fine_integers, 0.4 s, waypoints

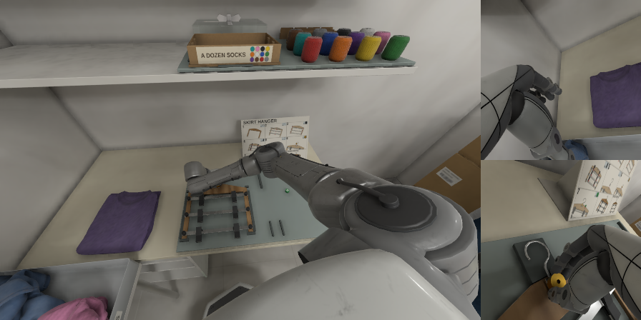R 646 -178 804, 0 0 -100, 19 -98 0, 18, tips 16 32 134, 26 65 135, 8 66 135, -11 46 60. L 496 450 1171, 0 0 -100, -100 0 0, 104, tips 9 10 133, 25 -112 135, 6 -113 135, -11 -113 131. Base. Head -29 46. Camera 126 -37 1536, 61 -34 -72, -48 -88 0
64582,-17810,80395,31263,3075,-40,1753,1551,3176,13365,2616,6457,13484,796,6642,13513,-1095,4619,6008,49568,44969,117139,22201,-22202,-15,10370,877,990,13309,2491,-11246,13485,647,-11257,13531,-1139,-11329,13127,0,0,0,-4993,7980

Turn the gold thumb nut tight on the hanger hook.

64569,-17747,80403,31402,-68,-73,182,1851,6470,12004,2279,4922,12879,602,4889,12684,-1093,4623,6000,49579,45022,117106,22196,-22197,-14,10370,877,990,13309,2492,-11246,13485,647,-11256,13531,-1140,-11329,13127,-9,0,0,-4989,7979
